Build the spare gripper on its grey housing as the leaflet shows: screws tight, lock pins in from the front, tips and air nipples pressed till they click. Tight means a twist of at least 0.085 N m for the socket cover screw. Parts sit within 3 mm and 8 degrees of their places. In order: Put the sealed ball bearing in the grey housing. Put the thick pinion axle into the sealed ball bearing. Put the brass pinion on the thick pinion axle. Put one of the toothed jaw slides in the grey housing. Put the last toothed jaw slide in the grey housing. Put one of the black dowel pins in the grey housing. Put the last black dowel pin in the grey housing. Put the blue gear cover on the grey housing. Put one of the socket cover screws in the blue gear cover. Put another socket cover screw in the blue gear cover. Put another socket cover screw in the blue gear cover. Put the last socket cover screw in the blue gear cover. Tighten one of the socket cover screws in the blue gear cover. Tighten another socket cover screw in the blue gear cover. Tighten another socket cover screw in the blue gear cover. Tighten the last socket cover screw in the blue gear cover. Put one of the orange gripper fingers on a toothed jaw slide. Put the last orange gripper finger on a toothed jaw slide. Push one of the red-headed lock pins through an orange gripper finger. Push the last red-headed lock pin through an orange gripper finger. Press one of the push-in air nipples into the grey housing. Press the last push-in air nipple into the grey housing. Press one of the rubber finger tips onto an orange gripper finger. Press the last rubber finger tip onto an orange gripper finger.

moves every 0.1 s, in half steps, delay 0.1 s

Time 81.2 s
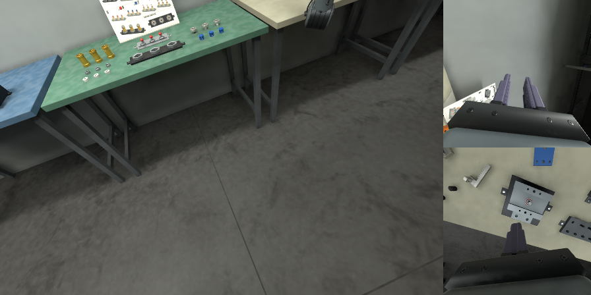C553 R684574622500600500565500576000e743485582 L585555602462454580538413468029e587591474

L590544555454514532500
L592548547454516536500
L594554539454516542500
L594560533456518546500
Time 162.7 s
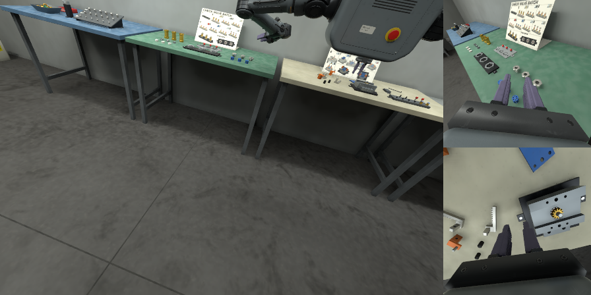C539 R767572609501600500588499453027e786478541 L581548641445538574583531545029e536504555

R403502544500544500500e433502551
R403508547501544502500e428504550
R407512546500544500500e425514547
R414518541500540500500
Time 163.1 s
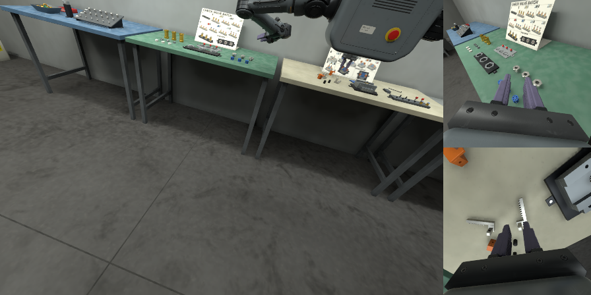C539 R745573619500600500568500427027e771479553 L581548641445538574583531545029e536504555

R422524535500534500500
R437526529500526500500
R452526523502518499500
R471524514
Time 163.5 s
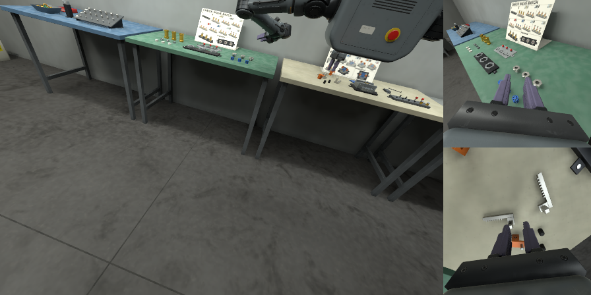C539 R730578627500600499549499413027e755485561 L581548641445538574583531545029e536504555

R485518506
R495510504
R497504502
hold
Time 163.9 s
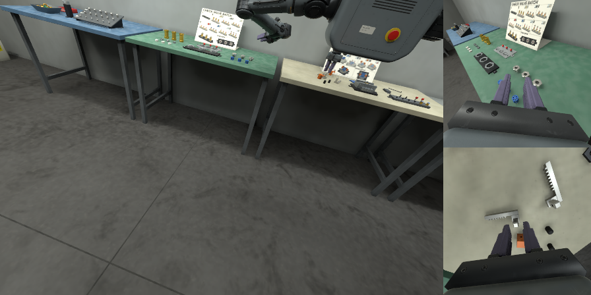C539 R726581628501600500547500412027e749488563 L581548640445538574583531545029e536504555

hold
hold
R501510502
R500520503500502500500
R498528501
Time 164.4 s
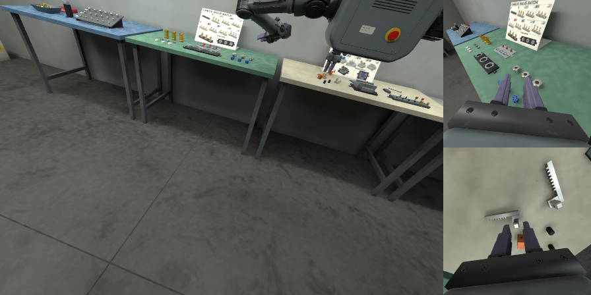C539 R726583628501600500547500412027e749489563 L581548641445538574583531545029e536504555

R498528501
R500524500
R500516500
R500510500
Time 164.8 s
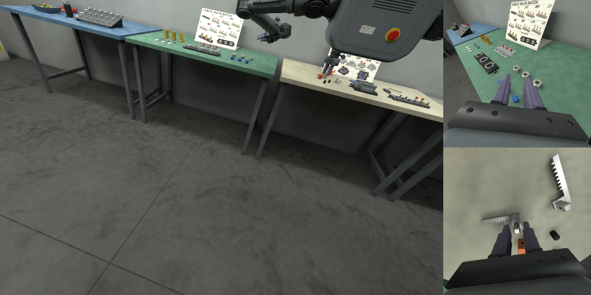C539 R726588628500600500546500411027e747492563 L581548641445538574583531545029e536504555

hold
hold
hold
R500500500501500502473
hold
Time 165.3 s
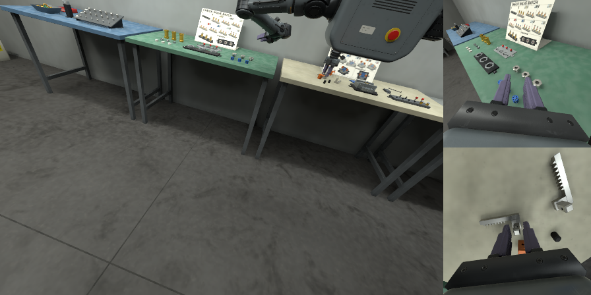C539 R726589628501600500546500411027e747493563 L581548641445538574583531545029e536504555

hold
R500500500
hold
hold
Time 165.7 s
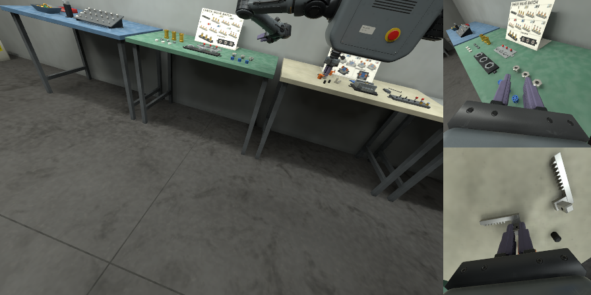C539 R726589629500600500546500411012e748493563 L581548641445538574583531545029e536504555

hold
hold
R502484499
R508468497
R521448495500494497500
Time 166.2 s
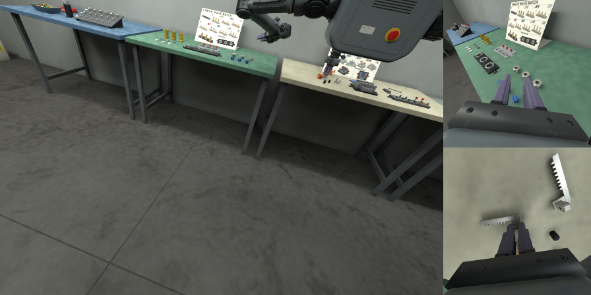C539 R726587628500600500547500411012e748493563 L581548640445538574583531545029e536504555

R537436486500486497500
R555434477502480496500
R575442467504476495500e578440465
R583452461504474495500e577432456
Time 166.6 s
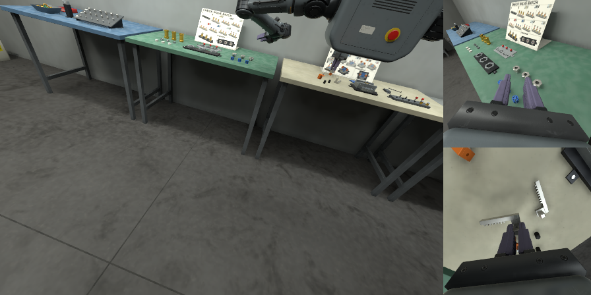C539 R736574624503600502556500417012e758484559 L581548641445538574584531545029e536504555

R588462458504474495500 Le501496504
R592472457505472494500
R594478459505472494500
R594486459505474494500
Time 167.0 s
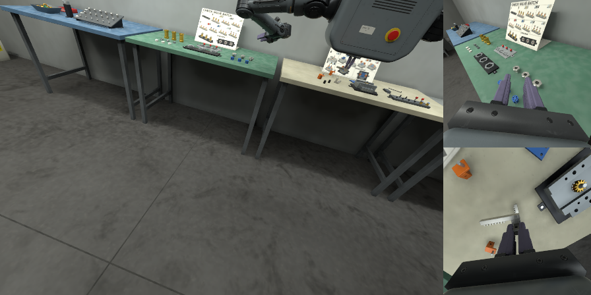C539 R756566615506600507573500431012e776472548 L581548641445538574584531545029e537503555

R594490459506474495500
R594496459506472495500
R595502457506472495500
R594506459508474497500
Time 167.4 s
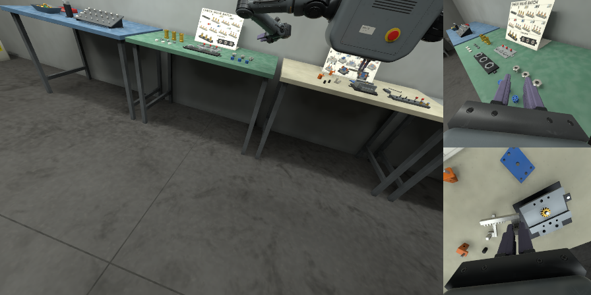C539 R776565606508599513585500448012e791469534 L581548640445538574584531545029e537503555

R594514459506474498500
R584520463505476496500
R575524467506480495500
R560528473506486498500e525526457
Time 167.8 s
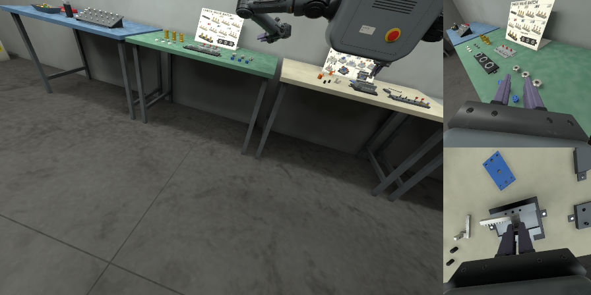C539 R796568597507598519594500465012e802471519 L581548640445538574584531545029e537504555

R545530480503490500500e520530466
R528524487e511528482
R515518494e506518491
R506510498e502510499
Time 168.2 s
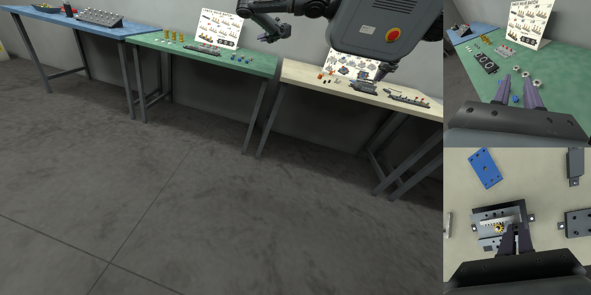C539 R804574593506598521596500471012e806477511 L581548640445538574583531545029e537503555

R502504499
hold
hold
hold
R500506500502500499500
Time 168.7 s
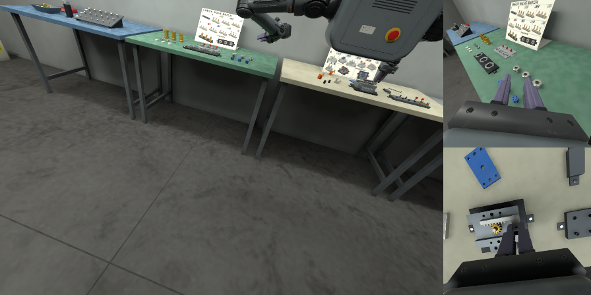C539 R805575593506598521596500471012e806479511 L581548640445538574583531545029e537503555

R500512500
R500510497502500499500
R499504496
R498502494
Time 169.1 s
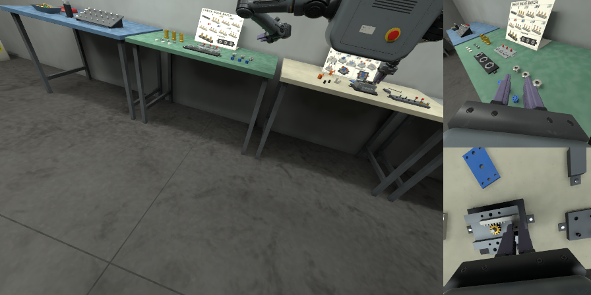C539 R805577593507597522596499471012e806479511 L581548641445538574583531545029e537503555

R498500494498500501500
R499500496490498503500
R501498502484498505500
R501496504479500505500
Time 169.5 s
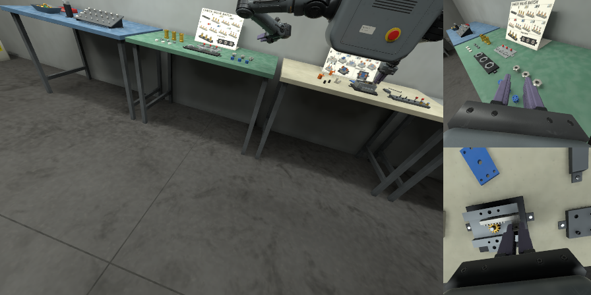C539 R805577592506598517596499471012e806479511 L581548640445538574583531545029e537503555

R501496504478500507500
R501498504478500507500
R502502506480500507500
R501504504488500504500
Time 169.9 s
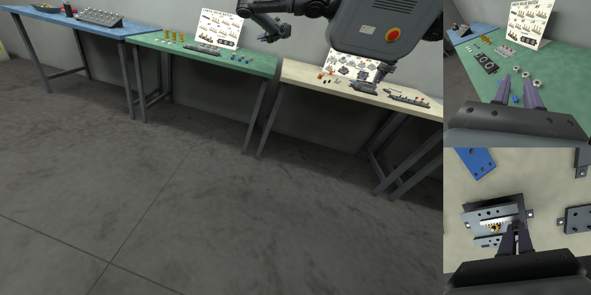C539 R805577593501600501596500472012e800479523 L581548641445538574583531545029e537503555

R500506500
R500506500
R500506500
hold
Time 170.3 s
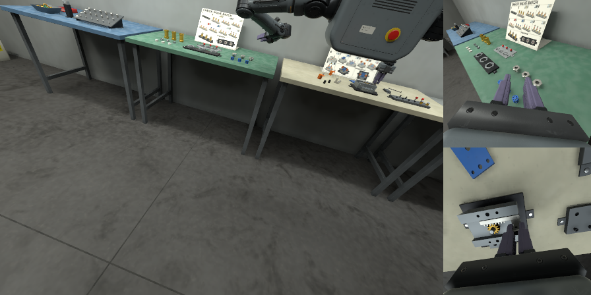C539 R805579593500600497596500471012e797480528 L581548640445538574583531545029e537503555

hold
hold
R500502500500500500510
hold
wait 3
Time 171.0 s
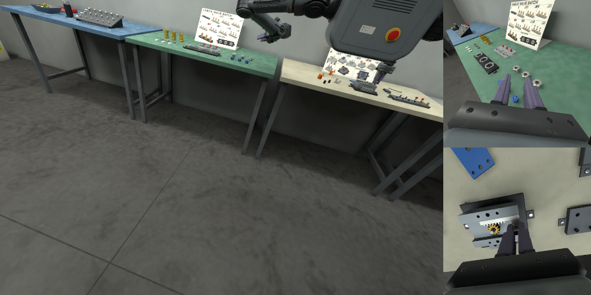C539 R805579593499600497596500472017e798480528 L581548641445538574583531545029e537503555

hold
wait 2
R500484500500500500505
R498468501
R483458507502490499500
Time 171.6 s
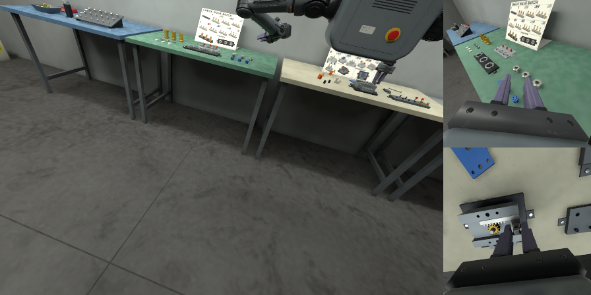C539 R805578593499600497596500472022e798479527 L581548640445538574583531545029e537503555

R464456512504476499500
R437464522509460498500
R416478527512448499500
R402490532511444502500e486480515
